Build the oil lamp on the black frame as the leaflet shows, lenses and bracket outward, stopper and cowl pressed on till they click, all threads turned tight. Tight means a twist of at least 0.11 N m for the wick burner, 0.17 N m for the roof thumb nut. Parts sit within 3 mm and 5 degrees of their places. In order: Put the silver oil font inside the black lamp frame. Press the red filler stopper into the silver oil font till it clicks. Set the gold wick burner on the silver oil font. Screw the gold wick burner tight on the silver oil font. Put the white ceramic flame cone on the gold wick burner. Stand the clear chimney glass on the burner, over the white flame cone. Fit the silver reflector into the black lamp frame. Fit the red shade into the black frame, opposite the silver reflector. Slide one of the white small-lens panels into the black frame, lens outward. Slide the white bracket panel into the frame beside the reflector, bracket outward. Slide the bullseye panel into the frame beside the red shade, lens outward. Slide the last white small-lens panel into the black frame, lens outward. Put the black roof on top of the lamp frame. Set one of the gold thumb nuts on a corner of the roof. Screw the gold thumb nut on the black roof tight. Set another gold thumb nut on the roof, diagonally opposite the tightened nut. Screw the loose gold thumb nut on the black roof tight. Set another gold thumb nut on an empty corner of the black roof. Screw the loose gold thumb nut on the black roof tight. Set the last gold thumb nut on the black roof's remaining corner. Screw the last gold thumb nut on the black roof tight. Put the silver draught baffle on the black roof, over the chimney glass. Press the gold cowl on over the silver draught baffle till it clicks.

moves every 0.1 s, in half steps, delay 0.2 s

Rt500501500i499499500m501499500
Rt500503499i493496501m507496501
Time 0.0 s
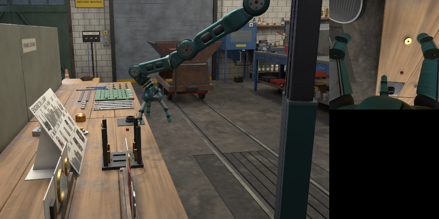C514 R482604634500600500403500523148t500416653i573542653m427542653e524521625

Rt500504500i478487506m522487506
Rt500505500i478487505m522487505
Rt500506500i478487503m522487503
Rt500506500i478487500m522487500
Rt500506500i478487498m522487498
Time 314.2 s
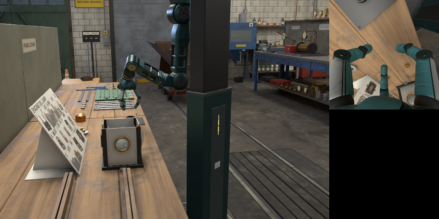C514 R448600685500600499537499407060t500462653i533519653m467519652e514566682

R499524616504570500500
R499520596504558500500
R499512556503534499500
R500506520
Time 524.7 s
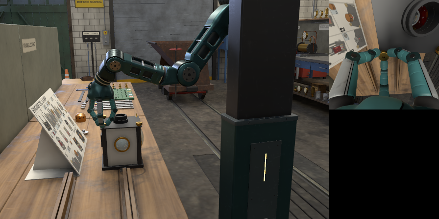C514 R440584543500600499577499437019t500482652i514508651m483510652e515538553

R498498499500618500500t500513494i484491491
R498498499500618500500
R497498501501610498500
R499498502501568498500
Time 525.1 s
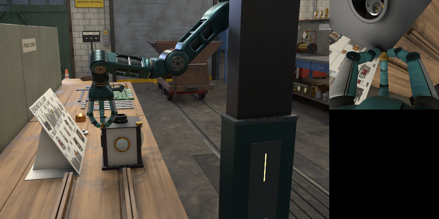C514 R440584543500600500499500400018t500482651i514508651m484509651e502525547

hold
hold
hold
R499498502497496501500t500506497i492495496m509495496
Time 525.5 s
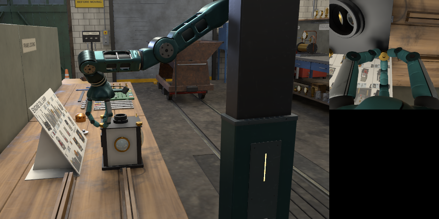C514 R440583543500600501470501405018t500482651i515508651m484509652e497517547

R499498502497492501500t500499500i499500500m501500500
R499498502500486500500i501500500m499500500
R499500502500476500500t500499500i501501500m499501500
R499502502498440499500t500498500i501501499m499501499
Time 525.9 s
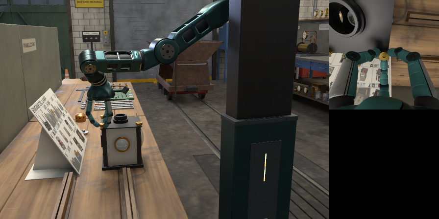C514 R440583543500600501475501403022t500481652i516509652m483510652e498519547

R500502500498402499500t500498500m498501499
R502500501499384502500t500498500i500500499
R502500501499382502500m499500500
R502500501500382500500
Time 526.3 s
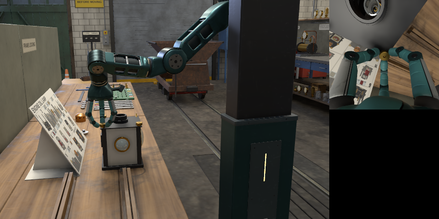C514 R440583543500600500548500412026t500479652i518510651m481511651e508531549

R502500501500384500500i501501500
R502500501499384502500t500499501i502501501m499500501
R499500502499390502500i502501501
R499500502499432502500t500498501i502501501
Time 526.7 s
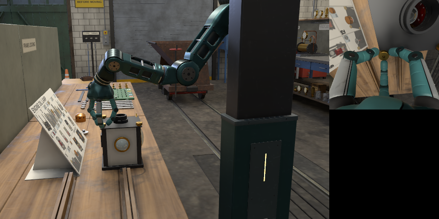C514 R440583543501600500596499471027t500478652i519511652m481511652e518541556

Rt500499500m499500500
hold
hold
R500502500498504499500t500503500i498499500m502499500
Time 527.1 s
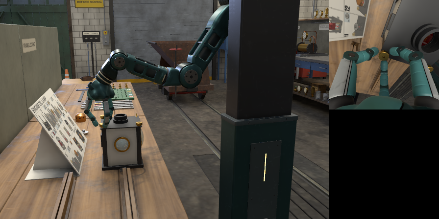C514 R440583543500600500600500501030t500476653i520512652m480512652e520542558

R500502500498508499500t500505500i496498500m504498500
R500500500500514500500t500505500
R500498500501524498500t500502499i498499499m502499499
R503500499501558498500t500506497i493496496m508496496
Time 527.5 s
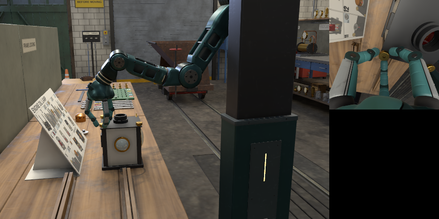C514 R440583543500600500600500492023t500481653i517510652m482510653e519542558

R501500498501596498500t500508496i490494495m511494495
R500500500502614501500i492496497m508495496
R500500500502618501500t500509496i492495496m509495496
R498498499500618500500t500510496i490494495m511494495
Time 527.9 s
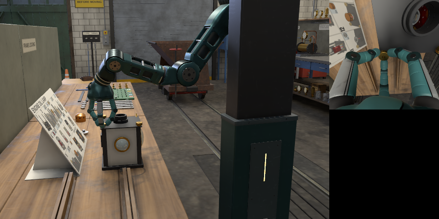C514 R440584543501600499578499437020t500481652i515509651m484509651e515538553

R498498499501618498500t500511495i488493493m513492493
R498498499501616498500t500513494i486492492m514491492
R499498502503608499500t500514493i484491491m516490491
R499498502502568501500
